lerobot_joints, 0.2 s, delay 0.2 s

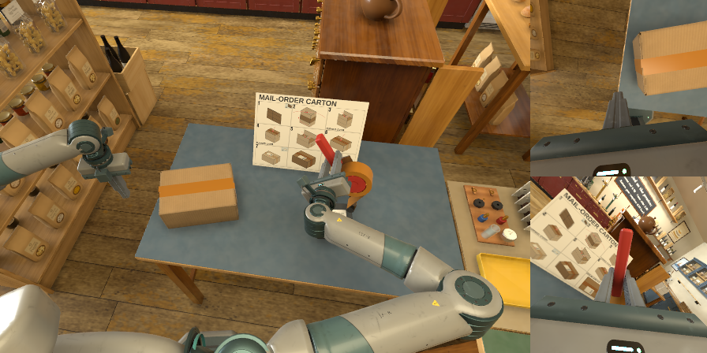R joints 95 82 -111 133 -4 -71 61, 629 -512 282, 92 -34 -19, -16 -77 62, 22. L joints 91 36 -83 105 94 -97 -105, 578 157 202, -4 -1 -100, 9 -100 0, 0. Torso joints 749. Base. Camera 54 -287 1029, 57 -1 -82, -4 -100 -2
{"right_j1.pos": 95.2, "right_j2.pos": 82.1, "right_j3.pos": -111.4, "right_j4.pos": 132.9, "right_j5.pos": -3.7, "right_j6.pos": -70.6, "right_j7.pos": 60.7, "right_grip.pos": 17, "left_j1.pos": 90.5, "left_j2.pos": 35.6, "left_j3.pos": -83.0, "left_j4.pos": 105.2, "left_j5.pos": 94.3, "left_j6.pos": -97.2, "left_j7.pos": -104.8, "left_grip.pos": 0, "t1.pos": 748.9, "forward.pos": 0.0, "left.pos": 0.0, "turn_left.pos": 0.0}

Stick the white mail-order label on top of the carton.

{"right_j1.pos": 101.9, "right_j2.pos": 80.8, "right_j3.pos": -106.4, "right_j4.pos": 130.6, "right_j5.pos": 19.7, "right_j6.pos": -89.7, "right_j7.pos": 80.0, "right_grip.pos": 9, "left_j1.pos": 90.5, "left_j2.pos": 35.6, "left_j3.pos": -83.0, "left_j4.pos": 105.3, "left_j5.pos": 94.3, "left_j6.pos": -97.2, "left_j7.pos": -104.7, "left_grip.pos": 0, "t1.pos": 748.7, "forward.pos": 0.1, "left.pos": 0.0, "turn_left.pos": 0.0}
